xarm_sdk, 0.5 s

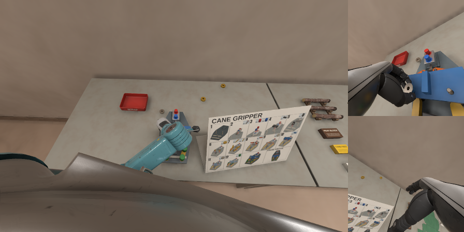R 426 -362 1298, 0 0 -100, 100 0 0, 96, tips 15 -12 123, 21 106 124, 4 106 125. L 352 125 872, 2 3 -100, -64 -77 -4, 22, tips 16 -27 124, 24 -64 125, 5 -63 125. Base. Head 15 57. Camera 111 18 1427, 52 14 -84, 26 -97 0
right.set_servo_cartesian([425.9, -362.5, 1297.5, -179.9, 0.0, 90.1])
right.set_gripper_position(850)
right.move_thumb(15.0, -12.0, 123.1)
right.move_index(21.2, 105.6, 124.3)
right.move_middle(4.0, 106.3, 125.3)
left.set_servo_cartesian([351.9, 125.1, 872.1, -177.8, 0.0, -39.6])
left.set_gripper_position(192)
left.move_thumb(16.1, -26.6, 124.2)
left.move_index(24.2, -63.6, 125.0)
left.move_middle(5.4, -62.9, 125.4)
base.move(0.0, 0.0, 0.0)
head.move(15.1, 57.3)

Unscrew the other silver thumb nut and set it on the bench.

right.set_servo_cartesian([425.9, -362.6, 1297.5, -179.9, 0.0, 90.1])
left.set_servo_cartesian([352.8, 124.8, 880.0, -178.1, 0.1, -72.5])
left.set_gripper_position(239)
left.move_thumb(16.4, -23.5, 124.5)
left.move_index(24.0, -66.5, 125.2)
left.move_middle(5.3, -66.3, 125.8)
base.move(0.1, 0.0, 0.0)
head.move(15.0, 57.3)
